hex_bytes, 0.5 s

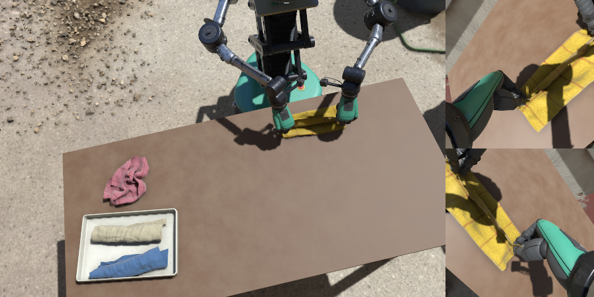R 152 1314 702, -11 97 20, 45 22 -87, 0, tips 16 40 125, 22 52 126, 4 49 125, -12 47 122, -27 49 109. L 375 1314 727, 1 97 23, 5 -23 97, 0, tips 14 -39 126, 20 -51 126, 4 -50 127, -12 -47 122, -28 -49 109. Base. Camera 2154, -6 91 42, 100 7 0

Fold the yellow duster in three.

7D48C487B8897FB7FDFFF8008008008008008008008008008008008008008008007D373087577D8037F9FFF800800800800800800800800800800800800800800800800800800
